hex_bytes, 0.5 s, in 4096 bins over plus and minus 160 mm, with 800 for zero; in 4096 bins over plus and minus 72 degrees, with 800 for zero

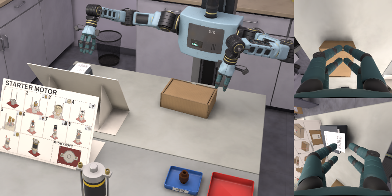R -295 990 1887, -16 82 -55, 24 58 78, 26, tips 18 -21 131, 19 21 131, -19 20 131, -19 -21 131. L 368 963 1526, -13 99 5, -38 0 -92, 1, tips 18 9 131, 19 -9 131, -19 -9 131, -19 9 131. Base. Camera 1124, 2 56 83, 100 -3 0

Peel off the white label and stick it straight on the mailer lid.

7F08BC9ED800800800C55800800800800800800800800800800800800800800800800800800FB9800800800800800800800800800800800800800800800
